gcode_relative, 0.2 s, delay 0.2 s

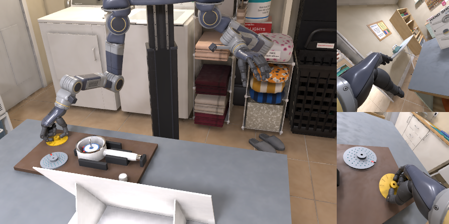R 407 -498 18, 19 8 -98, 40 -92 0, 14, tips 17 26 107, 18 68 108, 6 43 74, -10 40 66, -21 39 60. L 499 270 250, 57 10 -82, -81 -14 -57, 96, tips 15 12 123, 21 -106 124, 4 -106 125, -13 -107 122, -28 -104 102. Base. Camera 1489 -160 726, -86 10 -50, 13 99 -4

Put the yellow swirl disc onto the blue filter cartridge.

T1 G91 G1 X0.7 Y0.5 Z0.5 A0.0 B0.1 C0.5 S8.3
T1 M100 (index) 0.3 -2.3 0.0
